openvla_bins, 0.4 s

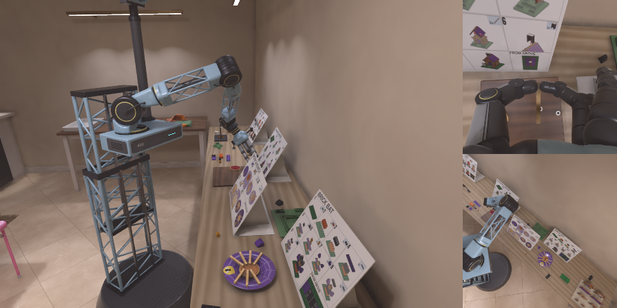R 139 2 1780, 59 79 16, -6 24 -97, 2, tips 0 -16 158, 30 110 168, 0 9 160, -30 110 168. Base. Camera 792, -2 -94 -34

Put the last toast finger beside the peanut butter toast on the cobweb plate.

118 78 74 131 141 130 0 128 128 128 128 128 128 128 128 128 128 128 128 128 128 128
